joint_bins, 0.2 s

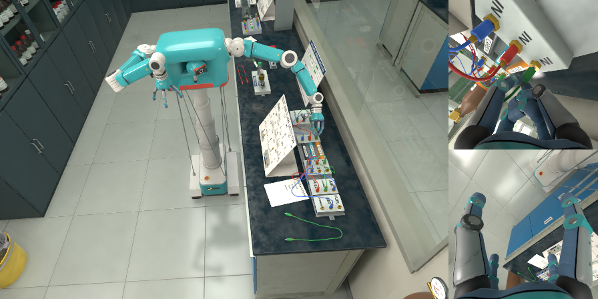R joints 86 40 -46 103 99 -115 -8, 399 -122 1290, 0 0 -100, 0 100 0, 126, tips 0 -73 123, 72 0 123, 0 72 123, -72 0 123. L joints 19 79 -67 51 12 28 79, 409 725 928, 73 -2 -69, -69 1 -73, 0, tips 0 -17 96, 10 0 126, 0 17 68, -6 0 124. Torso joints 615. Base. Camera 1650 225 2226, -67 -4 -74, 3 100 -8

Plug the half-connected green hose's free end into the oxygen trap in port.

128 128 128 128 128 128 128 255 128 128 128 128 128 128 128 128 128 128 128 128 128 127 128 126 128 130 128 0 128 128 128 128 128 128 128 128 128 128 128 128 128 128 128 128
